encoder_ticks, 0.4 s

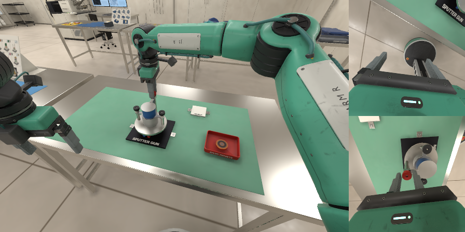R joints 113 1 -107 66 -63 85 160, 643 75 180, 0 0 -100, -99 17 0, 32. L joints 106 72 -76 138 116 -105 70, 347 300 207, 0 0 -100, 0 -100 0, 110. Torso joints 548. Camera 138 0 503, 74 -2 -68, -3 -100 0
3330,2061,828,2803,1337,3015,3871,32,3258,2868,1182,3617,3366,849,2845,110,548

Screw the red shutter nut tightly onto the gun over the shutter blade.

3309,2065,864,2801,1301,3039,3557,32,3258,2868,1182,3617,3366,849,2845,110,548
